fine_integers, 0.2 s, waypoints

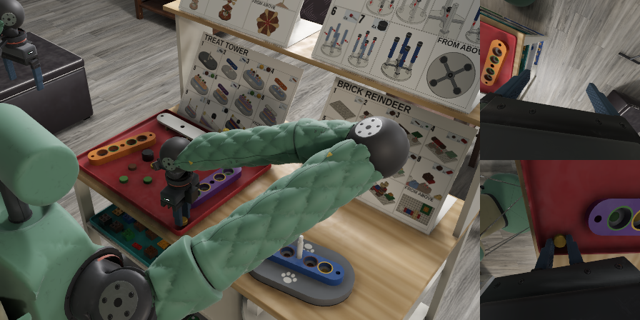R 447 -68 26, -1 0 -100, 100 2 -1, 25. L 517 552 226, 0 0 -100, 0 100 0, 110. Camera -339 -710 989, 68 40 -61, 52 -86 1
44652,-6786,2620,-21922,-22468,98,2469,51676,55207,22630,-2,-31391,-13,11000

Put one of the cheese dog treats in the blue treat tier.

44637,-6965,4445,-21924,-22463,102,1882,51725,55202,22603,-1,-31400,-26,11000
